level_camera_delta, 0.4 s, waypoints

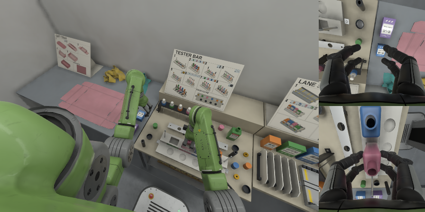R 168 716 300, 0 100 0, -40 0 -91, 33, tips 18 -24 146, 18 25 146, -18 25 146, -18 -25 146. L -106 650 453, 0 100 0, -96 0 29, 51, tips 18 34 147, 18 -34 146, -18 -34 146, -18 34 146. Base. Camera 846, 0 80 60, 100 0 0

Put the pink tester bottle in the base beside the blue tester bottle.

R500524500500500500485t500526489i500461481m500462482r500537482 L500500500500500500501t500500500i500500500m500500500r500501500 B500500500
